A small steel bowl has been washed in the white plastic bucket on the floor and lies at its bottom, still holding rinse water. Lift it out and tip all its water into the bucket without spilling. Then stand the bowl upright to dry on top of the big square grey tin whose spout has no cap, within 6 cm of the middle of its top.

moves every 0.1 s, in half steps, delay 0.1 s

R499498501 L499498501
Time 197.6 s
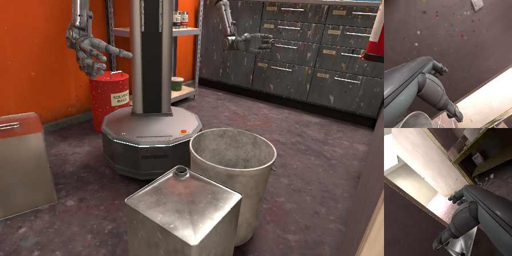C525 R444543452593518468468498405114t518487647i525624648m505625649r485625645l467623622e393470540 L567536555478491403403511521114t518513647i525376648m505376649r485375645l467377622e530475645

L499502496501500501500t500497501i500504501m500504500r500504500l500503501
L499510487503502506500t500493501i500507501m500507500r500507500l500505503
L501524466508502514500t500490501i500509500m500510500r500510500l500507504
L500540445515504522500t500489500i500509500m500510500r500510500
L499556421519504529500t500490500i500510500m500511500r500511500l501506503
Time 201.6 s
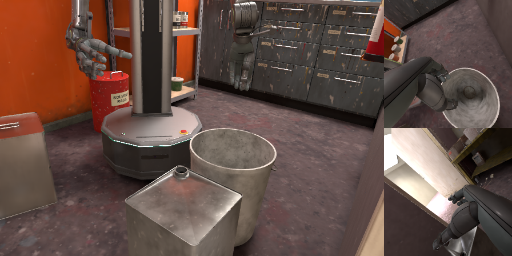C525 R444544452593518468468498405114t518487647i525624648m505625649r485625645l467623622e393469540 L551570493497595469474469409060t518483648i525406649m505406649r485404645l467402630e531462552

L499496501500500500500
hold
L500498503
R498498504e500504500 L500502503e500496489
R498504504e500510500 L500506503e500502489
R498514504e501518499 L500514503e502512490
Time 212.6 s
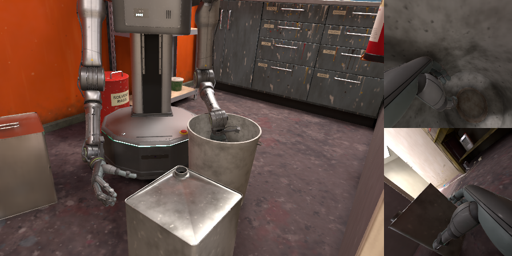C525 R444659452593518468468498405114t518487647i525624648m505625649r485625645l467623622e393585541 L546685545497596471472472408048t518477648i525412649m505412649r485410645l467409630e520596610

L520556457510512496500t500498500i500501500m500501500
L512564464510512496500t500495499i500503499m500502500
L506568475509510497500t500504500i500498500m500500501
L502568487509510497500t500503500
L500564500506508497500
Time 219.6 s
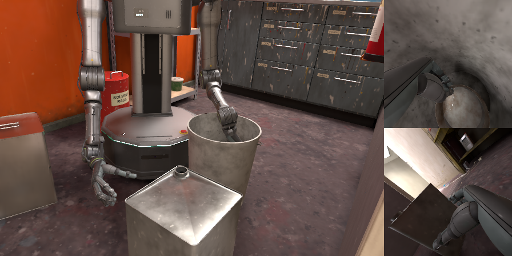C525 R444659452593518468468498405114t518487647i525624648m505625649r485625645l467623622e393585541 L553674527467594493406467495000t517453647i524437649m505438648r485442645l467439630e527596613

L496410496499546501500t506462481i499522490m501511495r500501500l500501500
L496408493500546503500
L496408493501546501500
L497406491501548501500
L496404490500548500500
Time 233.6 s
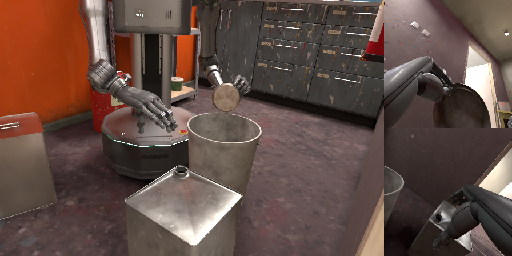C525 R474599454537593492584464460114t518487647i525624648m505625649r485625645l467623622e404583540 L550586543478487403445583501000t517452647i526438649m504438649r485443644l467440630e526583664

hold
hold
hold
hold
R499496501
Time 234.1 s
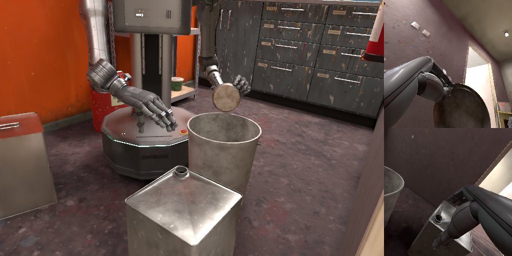C525 R474599454537593493584464460114t518487647i525624648m505625649r485625645l467623622e404583540 L550586543478487403445583501000t517452647i526438649m504438649r485443644l467440630e526583664

hold
hold
hold
hold
hold
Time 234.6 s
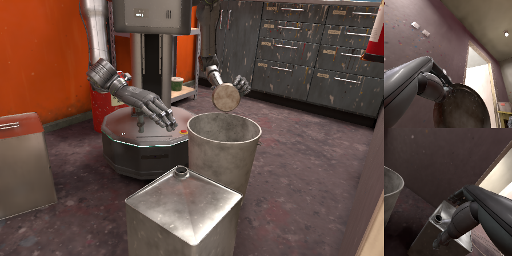C525 R474599454537593493584464460114t518487647i525624648m505625649r485625645l467623622e404583540 L550586542478487403445583502000t517452647i526438649m504438649r485443644l467440630e526583664

Ri501500500r500490501l500498501
Ri502500500m501500500r500456495l502476508
Ri503500500m502500500r502427464l506440497
Rm503500500r503440440l509428465
Rm502500500r502472448l506454443
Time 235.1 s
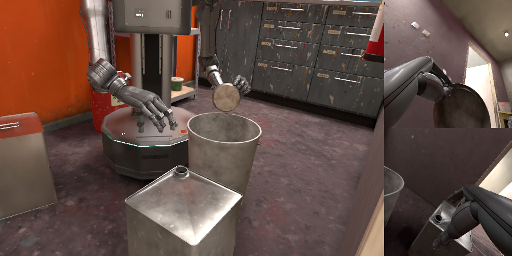C525 R474599454537593493584464460114t518487647i528624648m506625649r486560623l471575627e404583540 L550586543478487403445583502000t517452647i526438649m504438649r485443644l467440630e526583664

Rr501495474l502486458
Rr501499494l500501480
Rr500500497
Rr500500497l500501497
Rl500500498
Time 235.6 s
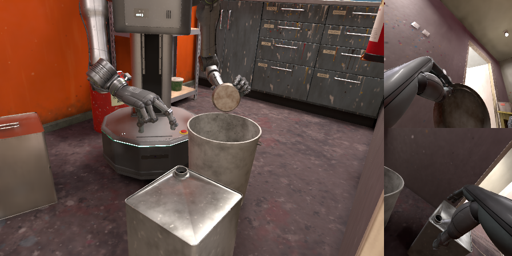C525 R474599454537593493584464460114t518487647i528624648m508625649r488547583l475546572e404583540 L550586543478487403445583502000t517452647i526438649m504438649r485443644l467440630e526583664

Rr500500497
hold
hold
Rr500501499
hold
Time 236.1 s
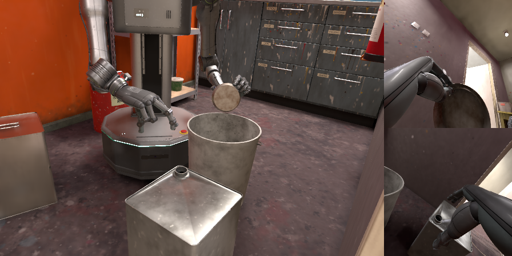C525 R474599454537593493584464460114t518487647i528624648m508625649r488547579l474546571e404583540 L550586542478487403445583502000t517452647i526438649m504438649r485443644l467440630e526583664

hold
hold
hold
Li497525488r500501500
hold
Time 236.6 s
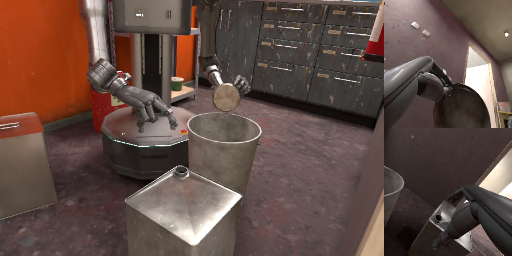C525 R474599454537593493584464460114t518487647i528624648m508625649r488548579l474546571e404583540 L550586543478487403445583502000t517452647i526438649m504438649r485443644l467440630e526583664

hold
hold
hold
hold
hold
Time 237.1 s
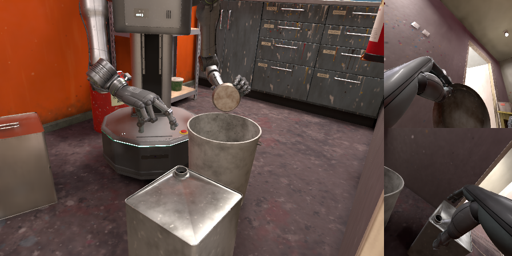C525 R474599454537593493584464460114t518487647i528624648m508625649r488548579l474546571e404583540 L550586543478487403445583502000t517452647i526437649m504438649r485443645l467440630e526583664

hold
hold
hold
hold
hold
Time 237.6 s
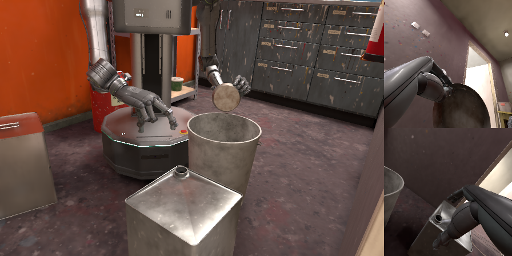C525 R474599454537593493584464460114t518487647i528624648m508625649r488548579l474546571e404583540 L550586542478487403445583502000t517452647i526437649m504438649r485443645l467440630e526583664

hold
hold
hold
hold
hold
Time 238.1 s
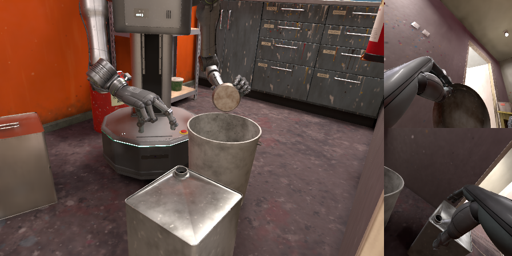C525 R474599454537593493584464460114t518487647i528624648m508625649r488548579l474546571e404583540 L550586543478487403445583502000t517452647i526437649m504438649r485443645l467440630e526583664

hold
hold
hold
hold
hold
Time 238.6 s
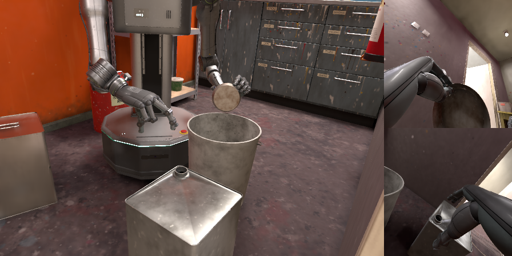C525 R474599454537593493584464460114t518487647i528624648m508625649r488548579l474546571e404583540 L550586543478487403445583501000t517452647i526437649m504438649r485443645l467440630e526583664

hold
hold
hold
hold
Lt507463481i497525487r501500500
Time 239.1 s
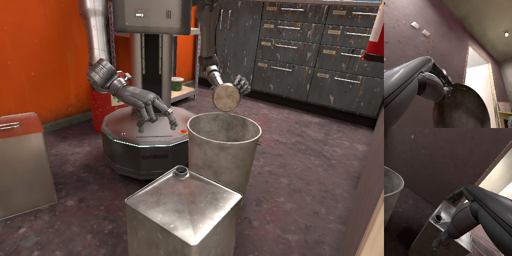C525 R474599454537593493584464460114t518487647i528624648m508625649r488548579l474546571e404583540 L550586543478487403445583501000t517452647i526437649m504438649r485443645l467440630e526583664

hold
hold
hold
hold
hold
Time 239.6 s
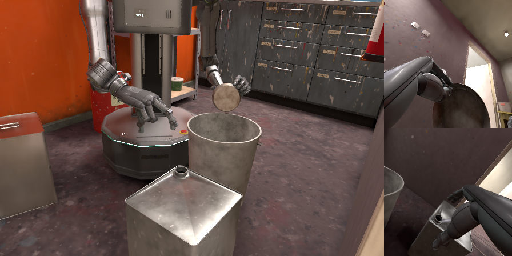C525 R474599454537593493584464460114t518487647i528624648m508625649r488548579l474546571e404583540 L550586543478487403445583502000t517452647i526438649m504438649r486443645l467440630e526583664

hold
hold
hold
hold
hold
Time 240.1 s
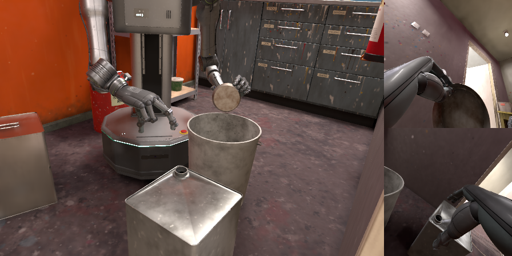C525 R474599454537593493584464460114t518487647i528624648m508625649r488548579l474546571e404583540 L550586543478487403445583501000t517452647i526438649m504438649r486443645l467440630e526583664

hold
hold
hold
hold
hold
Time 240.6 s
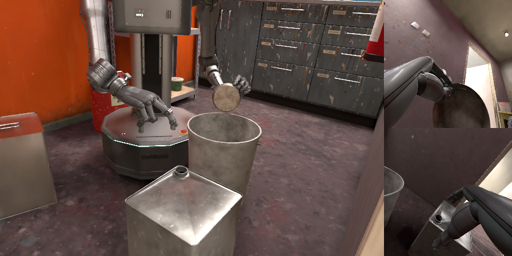C525 R474599454537593493584464460114t518487647i528624648m508625649r488548579l474546571e404583540 L550586543478487403445583502000t517452647i526438649m504438649r486443645l467440630e526583664

Rt500501501i500496501m500499500 L499496499503500500500
R500494503497498500500t500505501i500493501m500495500 L499492493508500500500
R503490506497494500500t500508501i500490500m500492500 L500488483518500499500
R504486507494492500500t500510501i500490500m500490500 L501482475528500501500
R507482507494490500500t500510501i500490500m500489500 L501482466537500501500
